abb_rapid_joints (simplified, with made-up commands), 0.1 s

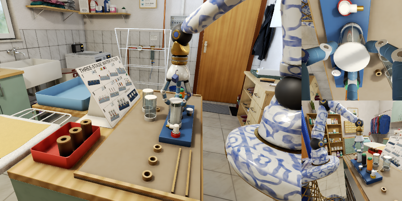R joints -41 17 -56 118 18 54 5, 431 -48 158, 0 0 -100, 88 -48 0, 51, tips 0 -33 146, 29 16 146, -28 18 146. Torso joints 557. Base. Camera 348 614 422, 26 -89 -37, -96 -28 2
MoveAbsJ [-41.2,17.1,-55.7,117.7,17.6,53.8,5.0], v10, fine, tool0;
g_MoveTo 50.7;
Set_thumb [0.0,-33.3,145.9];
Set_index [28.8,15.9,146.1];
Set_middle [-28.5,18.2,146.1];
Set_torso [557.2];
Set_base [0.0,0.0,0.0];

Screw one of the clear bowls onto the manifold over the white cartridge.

MoveAbsJ [-46.3,19.7,-62.9,117.9,21.5,54.9,27.6], v300, fine, tool0;
g_MoveTo 36.0;
Set_thumb [0.0,-13.2,138.3];
Set_index [1.9,2.1,133.5];
Set_middle [-3.7,-1.6,133.1];
Set_base [-0.1,-0.3,0.0];
